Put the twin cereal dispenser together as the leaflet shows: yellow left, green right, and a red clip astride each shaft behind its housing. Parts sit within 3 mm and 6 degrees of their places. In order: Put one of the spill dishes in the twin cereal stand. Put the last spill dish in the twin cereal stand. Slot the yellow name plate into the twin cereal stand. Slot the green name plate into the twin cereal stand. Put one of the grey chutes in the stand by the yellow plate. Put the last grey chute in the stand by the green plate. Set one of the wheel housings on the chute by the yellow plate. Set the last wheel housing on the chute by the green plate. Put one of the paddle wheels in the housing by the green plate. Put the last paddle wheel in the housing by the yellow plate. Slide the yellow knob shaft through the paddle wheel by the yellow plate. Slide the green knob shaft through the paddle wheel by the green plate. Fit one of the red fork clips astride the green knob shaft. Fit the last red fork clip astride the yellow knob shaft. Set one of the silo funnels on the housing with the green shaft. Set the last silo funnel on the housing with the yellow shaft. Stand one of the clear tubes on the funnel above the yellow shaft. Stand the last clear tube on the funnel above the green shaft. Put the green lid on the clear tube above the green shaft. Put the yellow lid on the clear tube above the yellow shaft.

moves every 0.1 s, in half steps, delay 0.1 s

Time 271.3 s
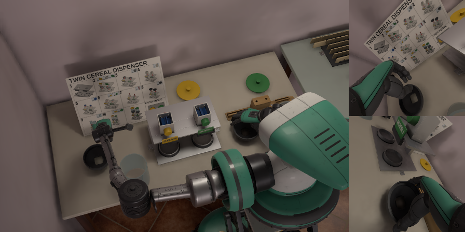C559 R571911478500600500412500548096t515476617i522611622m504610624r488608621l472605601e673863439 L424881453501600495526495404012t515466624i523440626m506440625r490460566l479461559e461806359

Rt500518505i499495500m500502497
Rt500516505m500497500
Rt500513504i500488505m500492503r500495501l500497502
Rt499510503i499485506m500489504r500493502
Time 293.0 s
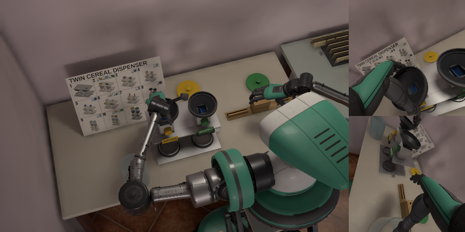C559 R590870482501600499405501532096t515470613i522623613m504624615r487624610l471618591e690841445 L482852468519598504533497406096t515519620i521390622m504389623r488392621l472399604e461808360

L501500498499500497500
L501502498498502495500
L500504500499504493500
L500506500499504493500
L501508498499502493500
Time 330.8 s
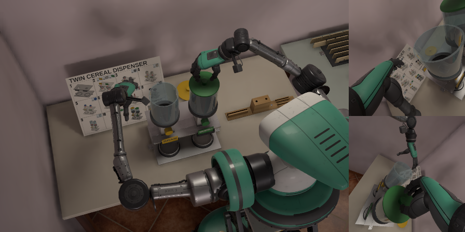C559 R521810477494600498400494499033t515523624i521571625m504571625r487572622l473574609e616812473 L451833463500600500483500401096t515526615i521380615m504380616r488379613l472384593e461803361

R514466532501514498500
R527492559501524498500
R537518581501532498500
R540538594499536497500
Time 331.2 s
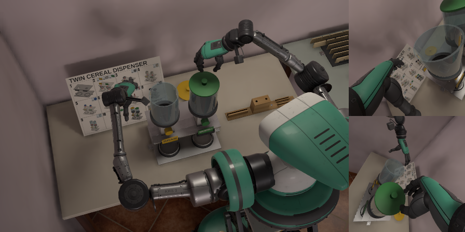C559 R525806486495600499401495512033t515523624i521571625m504571625r487572622l473574609e618808474 L450833463500600500483500401096t515526615i521380615m504380616r488379613l472384593e461803361

R539544593499538497500
R539546593501538498500
R538546590501538498500
R540546589501538498500
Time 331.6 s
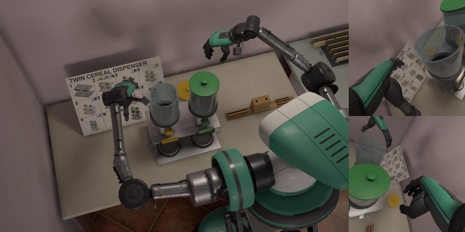C559 R533815507496600500408497539033t515523624i521571625m504571625r487572622l473574609e625812475 L451833464500600500483500401096t515526615i521380615m504380616r488379613l472384593e461803361

R540546589501538498500
R539544582501534498500
R535540571499530497500e514502502
R527530553499524497500
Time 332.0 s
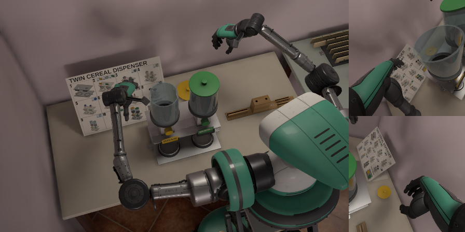C559 R542825525498600500421498562033t515523624i521571625m504571625r487572622l473574609e630815476 L451833463500600500483500401096t515526615i521380615m504380616r488379613l472384593e461803361

R517520536500516500500
R508510517502508501500
hold
R501498498
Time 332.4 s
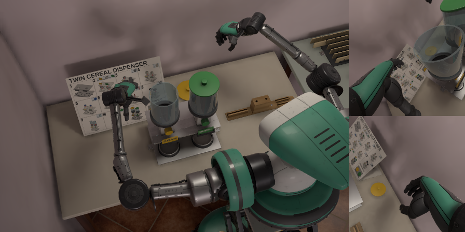C559 R545829532498600500428499570033t515522624i521571625m504571625r487572622l473574609e631815476 L451833463500600500483500401096t515526615i521380615m504380616r488379613l472384593e461804361

hold
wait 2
B500503500
B500511500
B500521500
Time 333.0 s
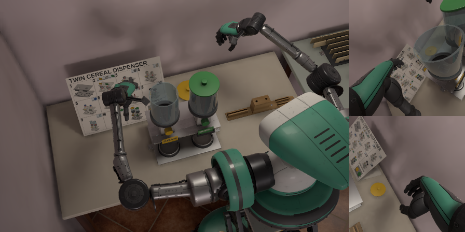C559 R545829532498600500428498570033t515522624i521571625m504571625r487572622l473574609e631815476 L451832463500600500483500401096t515526615i521380615m504380616r488379613l472384593e461804361

B500531500
B501540500
B501546499
B501549499
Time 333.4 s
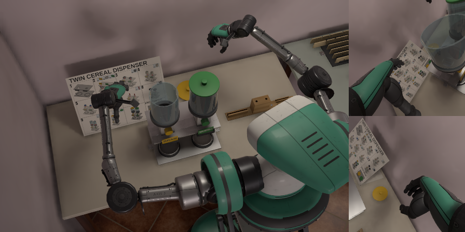C559 R534829528498600500428498570033t515522624i521571625m504571625r487572622l473574609e619815473 L439832460499600500483500401096t515526615i521380615m504380616r488379613l472384593e449804357

B501550499
B501549500
B500546500
B500540500
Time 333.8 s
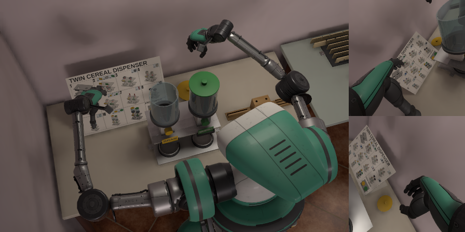C559 R512829523498600500428498570033t515522624i521571625m504571625r487572622l473574609e599815467 L418833455500600500483500401096t515526615i521380615m504380616r488379613l472384593e428804352

B500532499
B500523500
B500512500
hold
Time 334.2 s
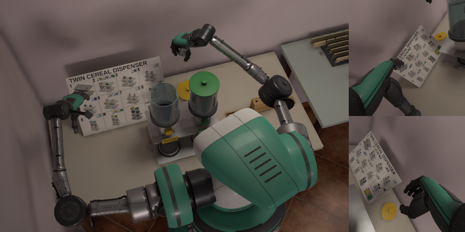C559 R498829519498600500428499570033t515522624i521571625m504571625r487572622l473574609e585815463 L403833451500600500483500401096t515526615i521380615m504380616r488379613l472384593e414804348

hold
hold
hold
hold
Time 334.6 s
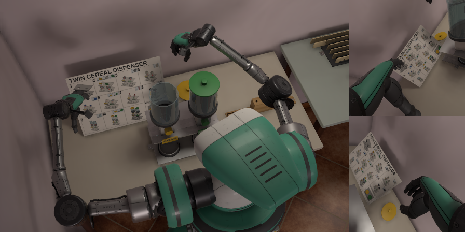C559 R499829519498600500428498570033t515522624i521571625m504571625r487572622l473574609e584815463 L404832451500600500483500401096t515526615i521380615m504380616r488379613l472384593e414804348

R496500498 L496502498
R500512500e491524501 L500510500e499510502
R503530503e484554502 L502528501e498532504
R503548503498500499500e483574504 L501544503e498554506
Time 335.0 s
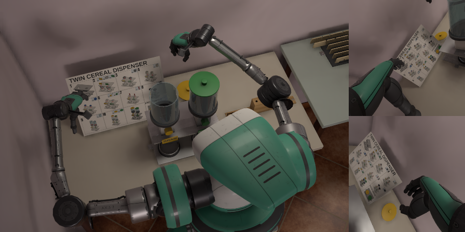C559 R498830519498600500428498570033t515522624i521571625m504571625r487572622l473574609e584817463 L403834451500600500483500401096t515526615i521380615m504380616r488379613l472384593e414804348

R499554502e483578504 L499552502498500499500e497570507
R497548501e487572505 L497550501e496578509
R500542500e487568505 L499546497e496590514
R501534498e487564505 L502536496e499596517
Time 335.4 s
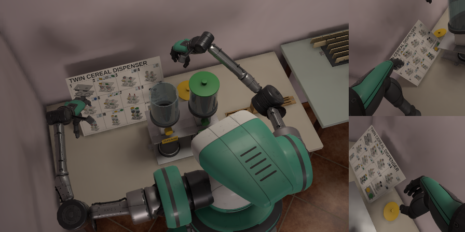C559 R498841519498600499428499570033t515522624i521571625m504571625r487572622l473574609e580833464 L403844451500600499483499401096t515526615i521380615m504380616r488379613l472384593e413818350

R502522496e484556506 L503522497502500501500e499588522
R502504496502500501500e485536504 L501506498e500560520
Le500524511
hold
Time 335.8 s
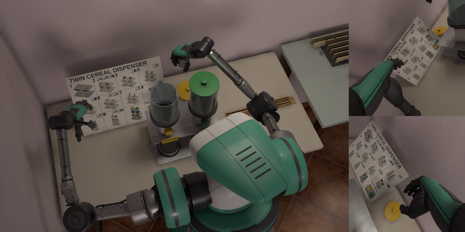C559 R498847519498600500428499570033t515522624i521571625m504571625r487572622l473574609e577845465 L403850451500600500483500401096t515526615i521380615m504380616r488379613l472384593e413837354

L502500496
hold
hold
Re515486506
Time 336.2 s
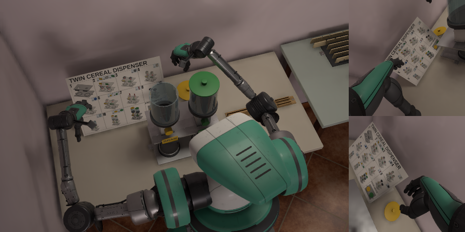C559 R498846519498600500428498570033t515522624i521571625m504571625r487572622l473574609e577845465 L404849451500600500483500401096t515526615i521380615m504380616r488379613l472384593e413837354

Re529470513
Re534462512
Re532460512
Re533458510
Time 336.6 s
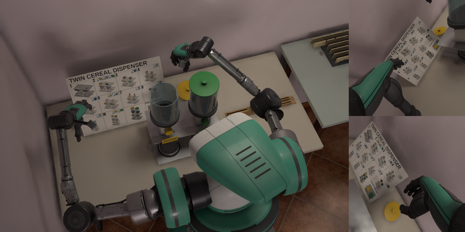C559 R498846519498600500428498570033t515522624i521571625m504571625r487572622l473574609e582840467 L403849451500600500483500401096t515526615i521380615m504380616r488379613l472384593e413837354

hold
Re510486502
hold
hold
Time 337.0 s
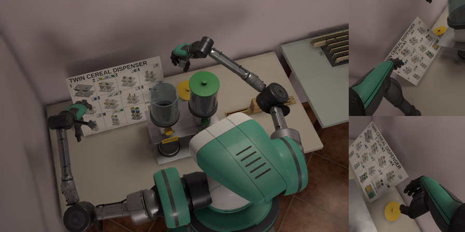C559 R498846519498600500428498570033t515522624i521571625m504571625r487572622l473574609e586834468 L403849451500600500483500401096t515526615i521380615m504380616r488379613l472384593e413837354

hold
R505518509500504500500t500499500i500501500m500502500r500501500l500501500
R508538517499508497500t500497500i500503500m500504500r500503500l500503500
R513560525499510497500
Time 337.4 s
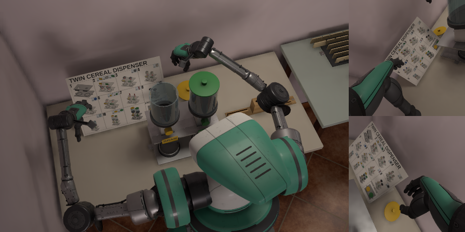C559 R498847519498600501429498571033t515522624i521571625m504571625r487572622l473574609e587834468 L403849451500600500483500401096t515526615i521380615m504380616r488379613l472384593e413837354

R515574530500512500500
R518588534500514500500
R517592536501516498500
R516594533501516498500
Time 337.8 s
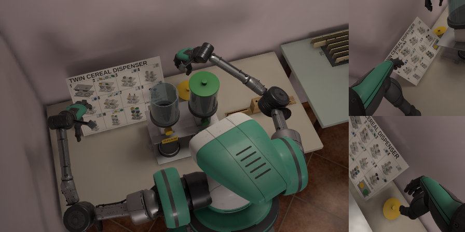C559 R502862526499600500436499576039t514520624i521574626m504575625r487574622l473576609e588840467 L403849451500600500483500401096t515526615i521380615m504380616r488379613l472384593e413837354

R517596531500514500500
R515598530500512500500e501530492
R516596529501512498500
R513590521501510498500
